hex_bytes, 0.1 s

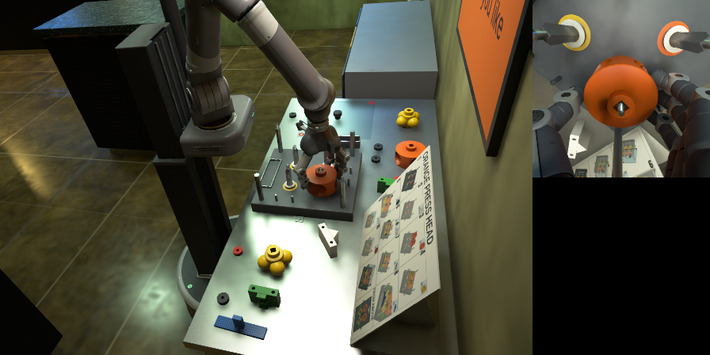R 66 765 922, 0 100 1, 87 0 50, 98, tips 0 -62 176, 30 46 178, 0 59 178, -30 46 178. Base. Camera 863, -9 63 77, 99 14 0

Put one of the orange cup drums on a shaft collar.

7FF8017938008008004038007918008008CD80080086E8008008D1800800800800
